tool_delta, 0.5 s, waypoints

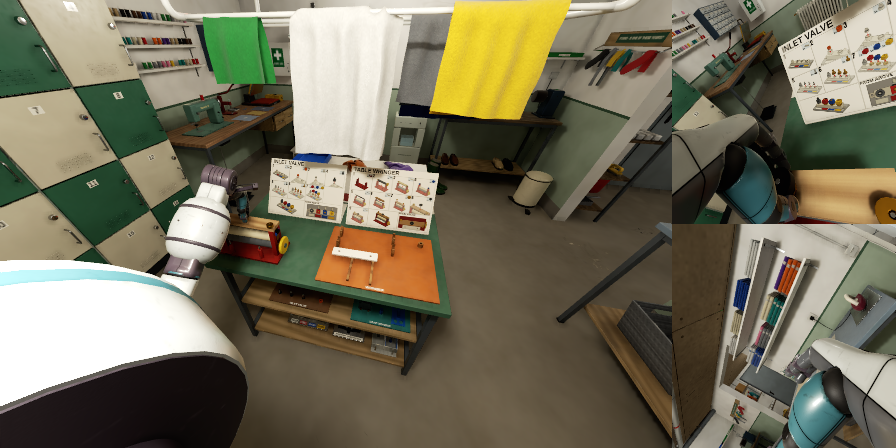R 647 339 -164, 24 -15 96, 97 -3 -25, 119, tips 21 -14 152, 30 130 154, 6 130 155. L -378 553 744, -2 100 -1, 28 -1 -96, 33, tips 22 -33 153, 30 -87 154, 6 -86 154. Base. Head 37 39. Camera 750, 0 63 78, 100 0 0

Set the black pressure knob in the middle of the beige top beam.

R500500501t500500500 L496501498502501623485t500483496i499510498m501507498 B500500500 E499500
